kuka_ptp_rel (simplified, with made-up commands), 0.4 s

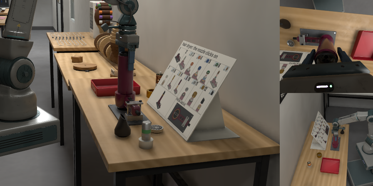R joints -17 10 -42 112 7 61 164, 443 -141 182, -1 0 -100, 20 98 0, 74. Torso joints 424. Base. Camera -388 -1275 471, 60 75 -27, 79 -62 3

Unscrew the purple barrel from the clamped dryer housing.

PTP_REL {A1 0.73, A2 -0.12, A3 0.86, A4 0.01, A5 -0.25, A6 -0.04, A7 -5.62}
GRIP(51.3)
